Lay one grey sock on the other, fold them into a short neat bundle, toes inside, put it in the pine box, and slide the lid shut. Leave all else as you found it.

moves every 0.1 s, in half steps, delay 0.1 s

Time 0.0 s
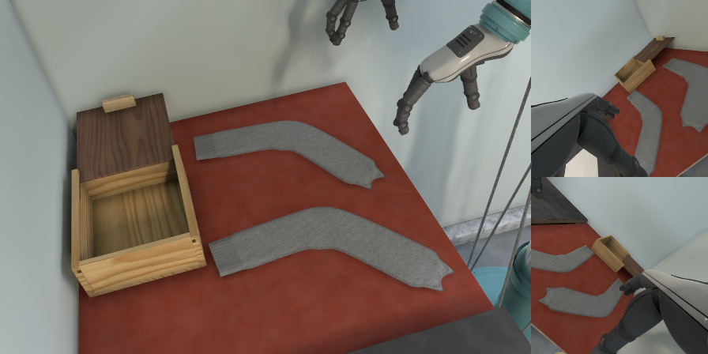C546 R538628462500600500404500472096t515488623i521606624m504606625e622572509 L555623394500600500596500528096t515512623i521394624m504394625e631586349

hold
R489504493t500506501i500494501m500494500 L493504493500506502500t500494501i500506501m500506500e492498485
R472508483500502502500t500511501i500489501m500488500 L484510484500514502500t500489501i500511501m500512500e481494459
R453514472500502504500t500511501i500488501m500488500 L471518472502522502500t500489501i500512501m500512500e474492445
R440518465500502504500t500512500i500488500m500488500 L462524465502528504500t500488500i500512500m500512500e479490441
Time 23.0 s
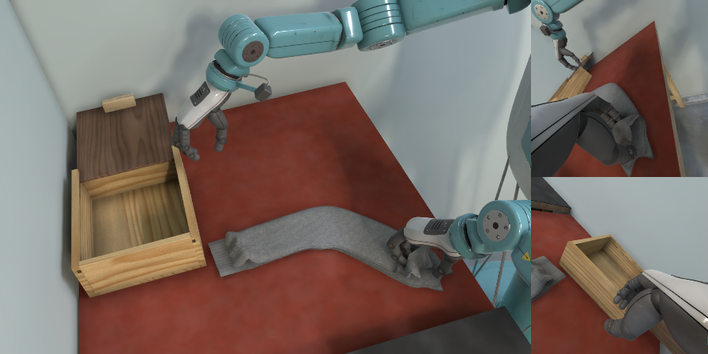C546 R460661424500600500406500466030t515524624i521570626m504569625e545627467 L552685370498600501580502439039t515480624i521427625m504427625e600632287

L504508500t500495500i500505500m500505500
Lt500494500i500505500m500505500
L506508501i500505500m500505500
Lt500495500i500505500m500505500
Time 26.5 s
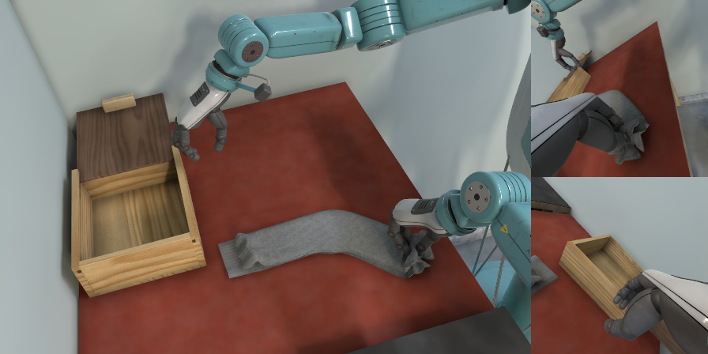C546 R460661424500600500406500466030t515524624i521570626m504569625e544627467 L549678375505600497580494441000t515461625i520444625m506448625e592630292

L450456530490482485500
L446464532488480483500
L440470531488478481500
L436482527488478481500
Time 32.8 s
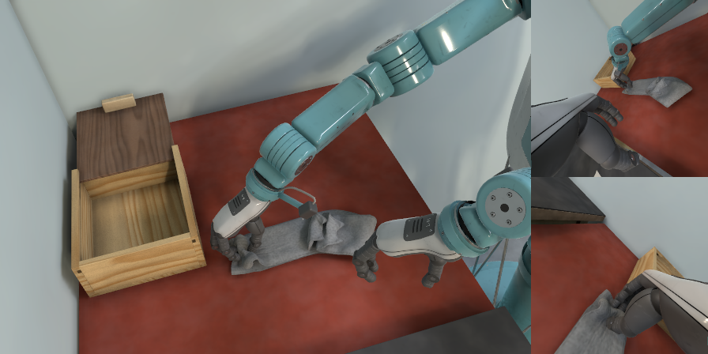C546 R476685381500600500404500471014t514529624i521558625m504559625e551632440 L536654346500600500596500471060t515491624i521416625m504416625e603613280

R507510505t501504500i500495500m500495500
R507510505t501504500i500493499m500495500
Rt500504500m500495500
R506510505t500504500i500494498m500495500
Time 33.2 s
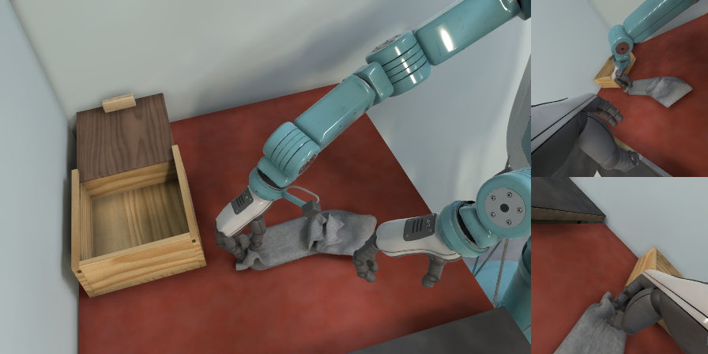C546 R477685382500600500404500471004t515534624i521553626m504554625e551634442 L535654345500600500596500471060t515491624i521416625m504416625e603613280

Rt500505500m500494499
R504512502t500502500i500497499m500496499
Rt501513496i498489496m500495497
Rt503526489i497480491m501490494
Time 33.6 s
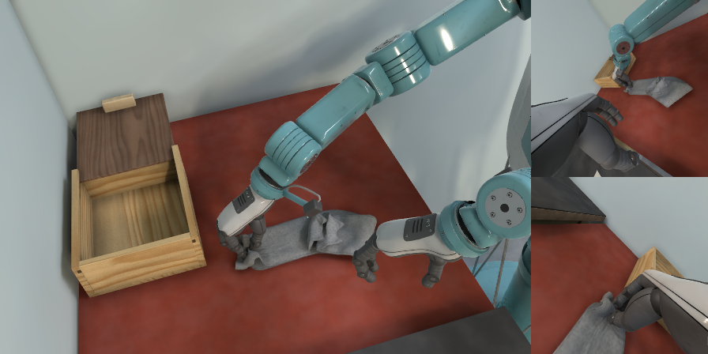C546 R477685382500600500404500471001t515535625i522552626m504552626e551634443 L536654345500600500596500471060t515491624i521416625m504416625e603613280

Rt504534483i496474487m501487492
Ri497475487
hold
hold
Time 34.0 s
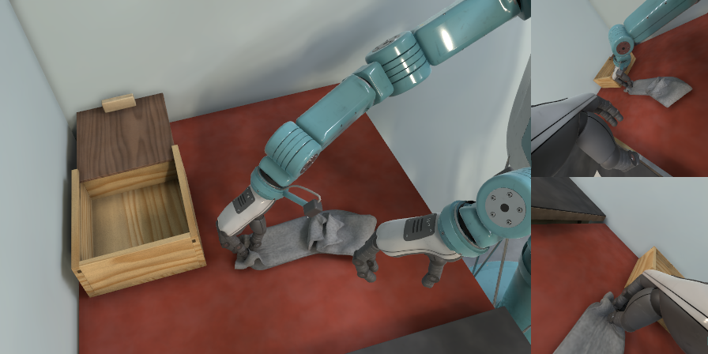C546 R477685382500600500404500471000t516536625i522550626m507551626e551634443 L536654346500600500596500471060t515491624i521416625m504416625e603613280

R517486506498502502500
R533460512498502504500
R544442517497502510500
R552440518496504514500
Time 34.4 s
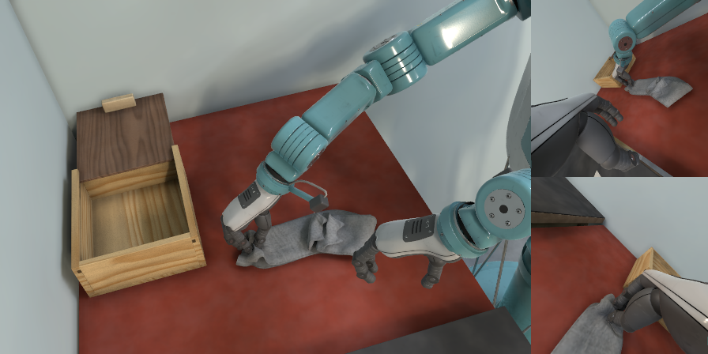C546 R480682383499600499404498471000t516536624i522550626m508551626e550637448 L535654345500600500596500471060t515491624i521416625m504416625e603613280

R560446519496506516500
R562450519496506518500
R566454520494508519500
R572460518494508521500e511522542
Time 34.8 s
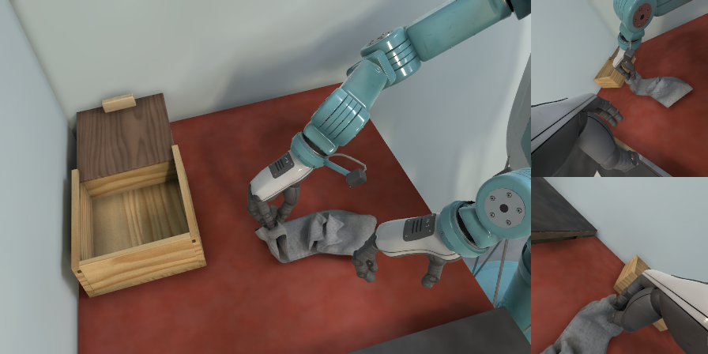C546 R492670387487599496404486475000t516536624i522550626m508551626e551642460 L535654345500600500596500471060t515491624i521416625m504416625e603613280

R579476517495510524500e514524534
R581490515497510526500
R581506513497510526500
R581520509497510526500
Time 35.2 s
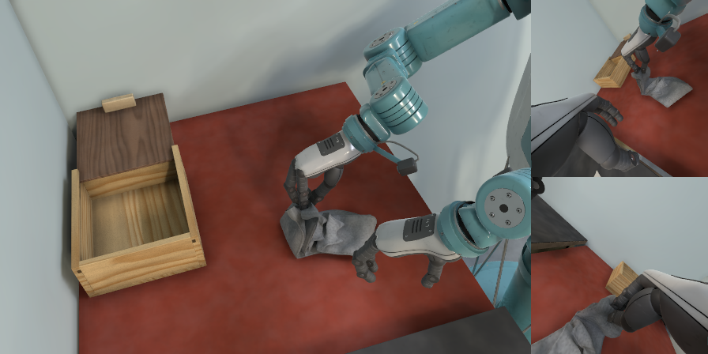C546 R507664391469595494407468482000t516536624i522550626m508551626e555648468 L535654345500600500596500471060t515491624i521416625m504416625e603613280

R575536509497510524500
R568544506497508522500e534538506
R558544505498506518500e530532503
R548538504498506514500t504533484m497488493e526526501
